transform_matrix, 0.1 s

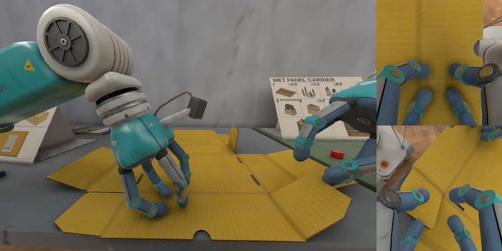R 331 -181 77, 2 63 -78, 100 -2 0, 32, tips 0 -23 123, 23 0 123, 0 22 123, -35 0 125. L 337 24 20, 1 -41 -91, -72 -64 28, 31, tips 0 23 123, 22 0 123, 0 -21 122, -21 0 122. Base. Head 0 12. Camera 170 -1 163, 98 0 -20, 0 -100 0
right matrix: 0.015 1.000 0.018 0.331 0.778 -0.023 0.627 -0.181 0.627 0.005 -0.779 0.077; gripper: 0.032; thumb: 0.000 -0.023 0.123; index: 0.023 0.000 0.123; middle: 0.000 0.022 0.123; ring: -0.035 0.000 0.125
left matrix: 0.694 -0.720 0.009 0.337 -0.656 -0.637 -0.405 0.024 0.298 0.275 -0.914 0.020; gripper: 0.031; thumb: 0.000 0.023 0.123; index: 0.022 0.000 0.123; middle: 0.000 -0.021 0.122; ring: -0.021 0.000 0.122
base: 0.000 0.000 0.000
head: -0.001 0.208

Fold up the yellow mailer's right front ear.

right matrix: 0.012 1.000 0.012 0.331 0.762 -0.017 0.647 -0.151 0.647 0.002 -0.762 0.084; ring: -0.008 0.000 0.117
left matrix: 0.698 -0.716 -0.001 0.337 -0.654 -0.636 -0.410 0.022 0.292 0.287 -0.912 0.008; gripper: 0.054; thumb: 0.000 0.023 0.124; middle: 0.000 -0.045 0.127; ring: -0.046 0.000 0.128
